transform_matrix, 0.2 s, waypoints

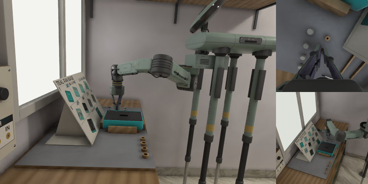R 670 -9 811, 0 0 -100, 93 36 0, 7. Base. Camera 600 1152 1144, -5 -98 -19, -100 4 6
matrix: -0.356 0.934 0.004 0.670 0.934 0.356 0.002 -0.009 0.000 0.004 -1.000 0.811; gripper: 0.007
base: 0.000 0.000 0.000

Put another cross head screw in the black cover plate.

matrix: -0.828 0.561 -0.002 0.652 0.561 0.828 0.003 0.009 0.003 0.002 -1.000 0.859; gripper: 0.000
